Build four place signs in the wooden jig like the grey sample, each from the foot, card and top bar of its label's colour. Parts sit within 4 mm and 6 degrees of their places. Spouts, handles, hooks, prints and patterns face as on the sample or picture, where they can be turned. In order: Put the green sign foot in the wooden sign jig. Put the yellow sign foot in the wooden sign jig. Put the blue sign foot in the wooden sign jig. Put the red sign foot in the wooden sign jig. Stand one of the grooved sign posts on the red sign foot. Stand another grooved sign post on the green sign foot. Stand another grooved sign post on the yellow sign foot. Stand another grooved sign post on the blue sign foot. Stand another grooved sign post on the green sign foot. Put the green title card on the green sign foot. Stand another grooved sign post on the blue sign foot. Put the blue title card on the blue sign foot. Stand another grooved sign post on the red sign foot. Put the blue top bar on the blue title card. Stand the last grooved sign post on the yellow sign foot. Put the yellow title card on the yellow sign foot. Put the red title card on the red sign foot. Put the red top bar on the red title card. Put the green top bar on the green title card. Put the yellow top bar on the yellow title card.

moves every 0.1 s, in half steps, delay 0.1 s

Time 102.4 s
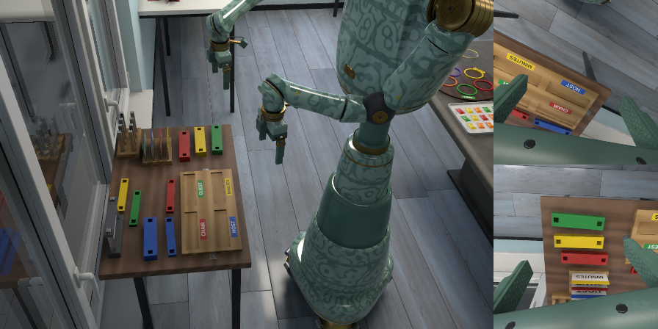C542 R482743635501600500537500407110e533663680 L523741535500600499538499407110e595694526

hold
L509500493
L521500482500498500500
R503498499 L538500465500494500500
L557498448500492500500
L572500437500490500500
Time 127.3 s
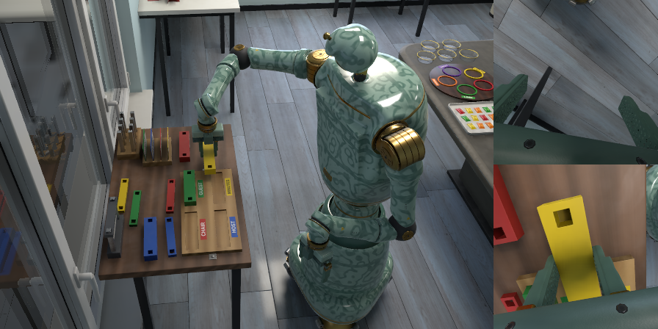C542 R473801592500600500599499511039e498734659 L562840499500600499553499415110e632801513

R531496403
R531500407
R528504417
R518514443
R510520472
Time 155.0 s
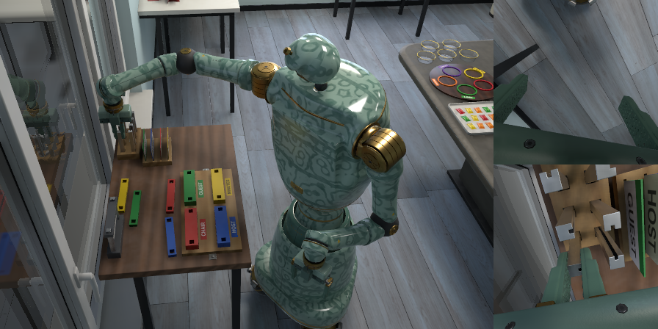C542 R388790609501600499599499510013e452727643 L558840481501600499578499438110e618801518

R502464501
R503444499500508500500
R506432494502516501500
R521432478500526500500
R538446460500532500500e504476508
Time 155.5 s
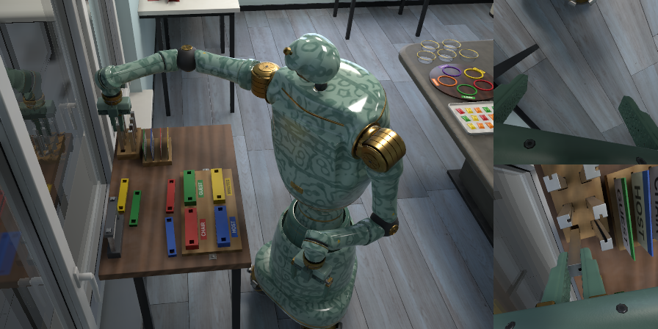C542 R389777608500600500600500502013e452724645 L558840481501600499578499438110e618801518

R551470448500534500500
R558492438501536498500
R562504435499536497500
R560504434498536499500
R562504435498536499500
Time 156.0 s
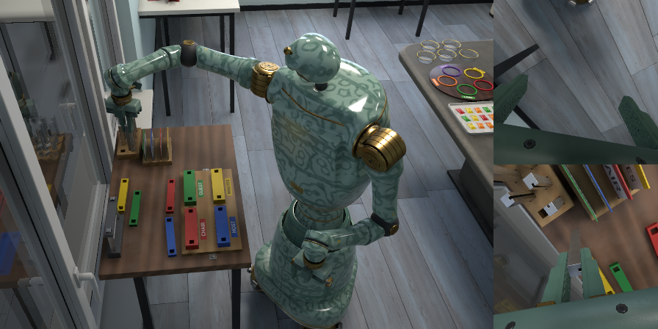C542 R403772592500600500595500469013e453721646 L558840481501600499578499438110e618801518

R562504435499534497500
R560504434501534498500
R560504434500536500500
R561504437498534499500
R562502435498534499500e486484463
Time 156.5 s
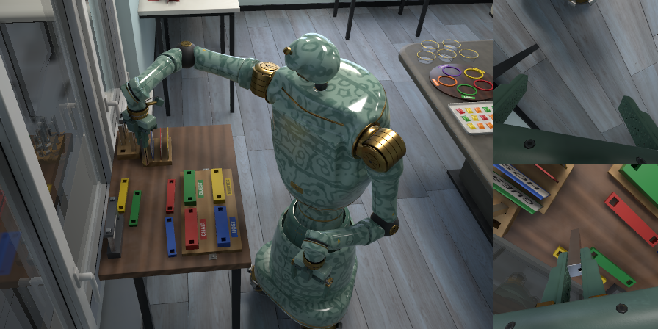C542 R420774575499600500579501439013e450720640 L558840481501600499578499438110e618801518

R560502432500536500500
R560502434500536500500
R562504435499536497500
R562502435499536497500
R562502435498534499500
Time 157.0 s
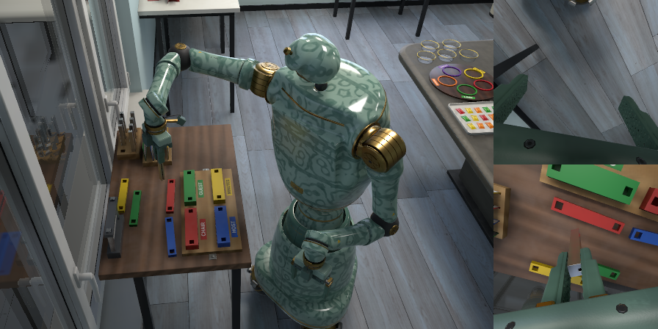C542 R437775556500600501554501416013e446715626 L558840481501600499578499438110e618801518

R562502435498534499500
R559502436498536499500
R559504436500536500500
R556506437500534500500
R553510442498532499500
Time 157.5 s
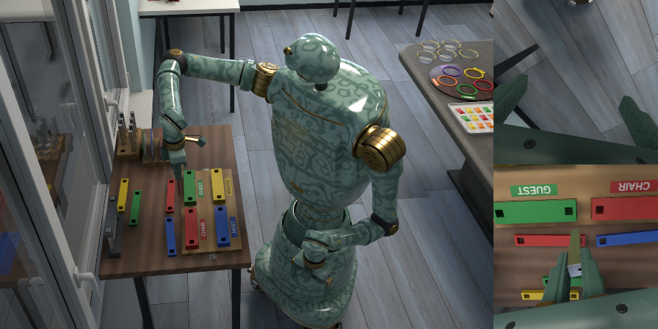C542 R453776538499600501523501403013e445711607 L558840481501600499578499438110e618801518

R537518462498520499500
R516524485498508499500
R503516497
hold
hold
